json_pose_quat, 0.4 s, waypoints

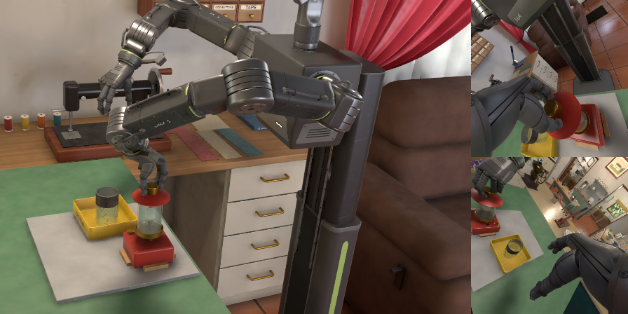R 475 -202 1148, 0 1 -100, 87 50 0, 78, tips 13 -6 105, 20 85 105, 5 84 105, -8 34 55, -18 32 50. L 466 87 1062, 0 1 -100, 81 58 1, 36, tips 12 -14 104, 20 -63 105, 5 -63 105, -9 -35 49, -18 -35 44. Base. Camera 906 1367 1793, -41 -81 -42, -91 40 11
{"right": {"position": [0.475, -0.202, 1.148], "rotation": [0.002, -0.502, -0.865, -0.002], "gripper": 0.078, "thumb": [0.013, -0.006, 0.105], "index": [0.020, 0.085, 0.105], "middle": [0.005, 0.084, 0.105], "ring": [-0.008, 0.034, 0.055], "little": [-0.018, 0.032, 0.050]}, "left": {"position": [0.466, 0.087, 1.062], "rotation": [0.001, -0.457, -0.890, -0.006], "gripper": 0.036, "thumb": [0.012, -0.014, 0.104], "index": [0.020, -0.063, 0.105], "middle": [0.005, -0.063, 0.105], "ring": [-0.009, -0.035, 0.049], "little": [-0.018, -0.035, 0.044]}, "base": [0.000, 0.000, 0.000]}

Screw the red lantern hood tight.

{"right": {"position": [0.474, -0.201, 1.149], "little": [-0.018, 0.032, 0.049]}, "left": {"position": [0.466, 0.089, 1.063], "rotation": [-0.002, -0.003, -1.000, -0.003], "gripper": 0.037, "thumb": [0.013, -0.014, 0.104], "middle": [0.005, -0.064, 0.105], "ring": [-0.009, -0.034, 0.054], "little": [-0.018, -0.034, 0.048]}}
